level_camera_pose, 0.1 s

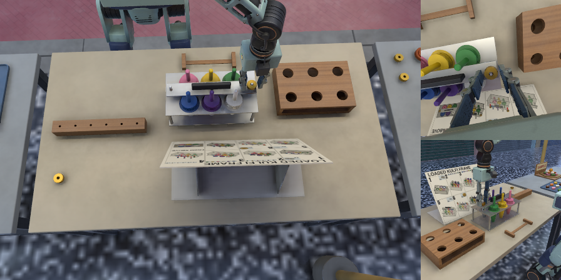R 132 873 477, -1 100 0, 99 1 14, 40. Base. Camera 1022, 1 95 32, 100 -1 0
R533718369499600500599501514040 B500500500

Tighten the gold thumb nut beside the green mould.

R533718369499600499599501517040
